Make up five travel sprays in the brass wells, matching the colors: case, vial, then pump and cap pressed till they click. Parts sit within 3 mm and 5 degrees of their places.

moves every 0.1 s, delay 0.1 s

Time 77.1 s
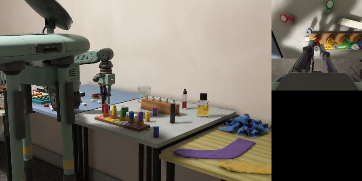C511 R463602703500600500575500434017e375557717

hold
hold
R500500500500500500518
hold
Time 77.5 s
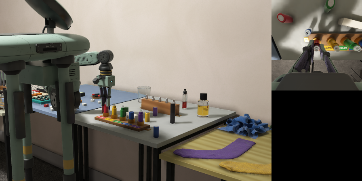C511 R463604703500600500575500434017e375558717

hold
hold
hold
hold
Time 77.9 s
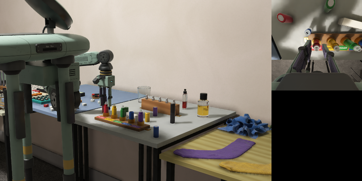C511 R463604703500600500575500434035e375558717

R500498500
R500490500
R500482502
R501479509
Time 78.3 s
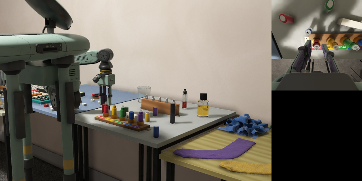C511 R463601703500600500575500434035e375557717

R503481518
R504493526
R505505531
R503513521e501506503
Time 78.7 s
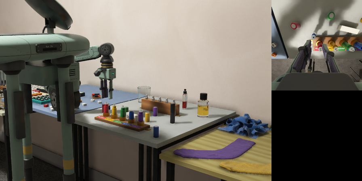C511 R464596711500600500575500434035e376556717

R501515508
R500510501
hold
hold
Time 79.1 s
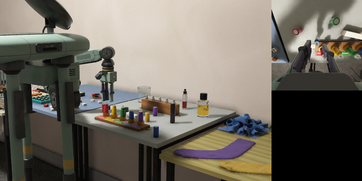C511 R465600715500600500575500434035e376558718

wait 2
R500509500
R500517500
R500520500
R500518500
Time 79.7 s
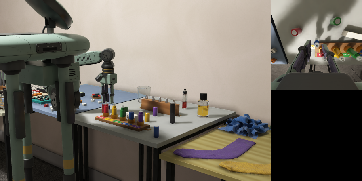C511 R465604715500600500575500434035e376560719

R500510500
R500503499
hold
R500500500
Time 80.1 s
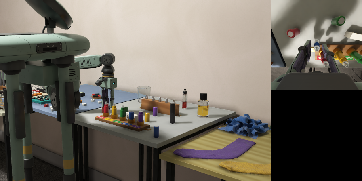C511 R465609715500600500575500434035e376563719

hold
hold
R500500500500500500465
hold
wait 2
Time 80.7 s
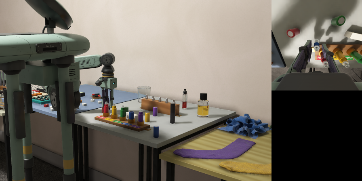C511 R465609715500600500575500434029e376563719

hold
hold
hold
hold
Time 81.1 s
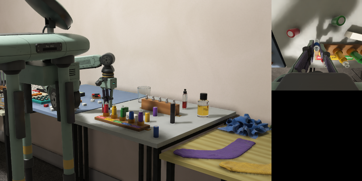C511 R465609715500600500575500434017e376563719

R500494500
R500485500
R502472498
R505460494
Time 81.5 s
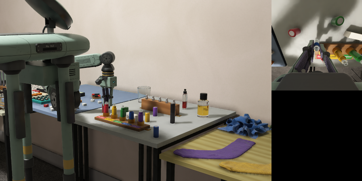C511 R465606715500600500575500434017e376561719

R510454487e515471497
R516455478e521467497
R523464469e528468498
R528476462e533470499
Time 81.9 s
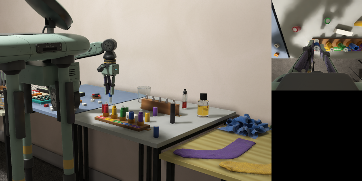C511 R469587710500600500575500434017e382550718

R531488458e540482506
R534496454e549493513
R534503454e555502516
R533506456e558505513
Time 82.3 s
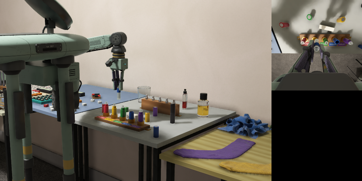C511 R482581692500600501575501434017e399541720

R531510459e555506509
R525514467e543505504
R517516477e532510505
R507515490e517515507
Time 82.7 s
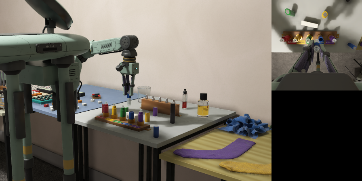C511 R495585675499600501575501434017e422543724

R501511498e506513506
R500505500
R500501500
hold
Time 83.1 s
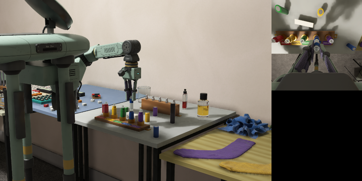C511 R497589672500600500575500434017e427547726

hold
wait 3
R500502500
R500504500
R500506500
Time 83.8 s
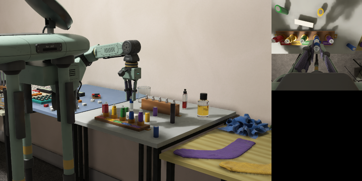C511 R497590672500600500575500434017e427547726

R500507500
hold
hold
R500500500
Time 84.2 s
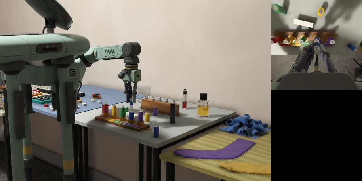C511 R497592672500600500575500434017e427548726

hold
R500501500
R500507500
R500514500
R500521500
R500523500
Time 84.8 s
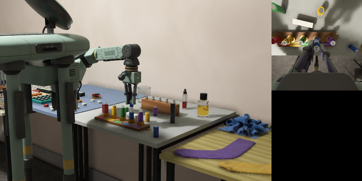C511 R497595672500600500575500434017e427550727

R500520500
R500513500
R500506500
R500502500
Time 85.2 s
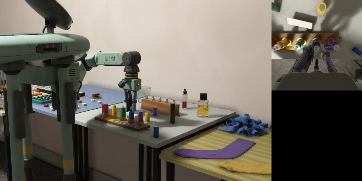C511 R497603672500600500575500434017e427553728

hold
hold
R500500500500500500513
hold
hold
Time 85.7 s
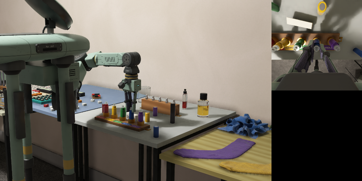C511 R497604672500600500575500434017e427553728

hold
hold
hold
R500495500
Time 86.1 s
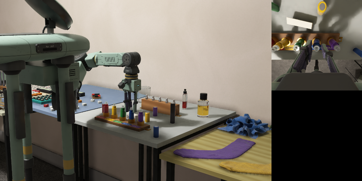C511 R497604672500600500575500434030e427553728

R500487500
R503481503
R507479509
R515482519
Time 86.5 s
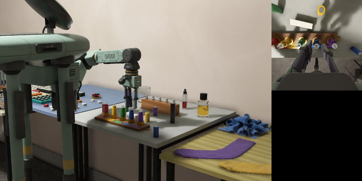C511 R498598673500600500575500434030e427552728

R524486529
R531491537
R533494539
R533496540e514500498
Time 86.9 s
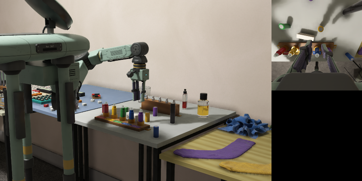C511 R509592687500600500575500434030e430552728

R534497540e516501498
R534497542e519503498
R534498542e522504497
R534499540e523503495
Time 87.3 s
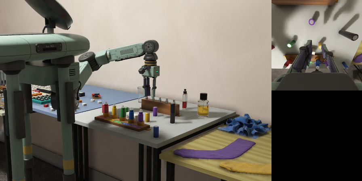C511 R523591704499600499575500434030e438553727

R535500541
R534501541
R534502541
R532505537
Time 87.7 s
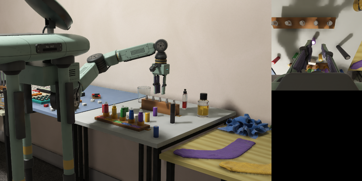C511 R537591722499600499575500434030e449555724

R528509532
R519512522
R509514511
R503511503
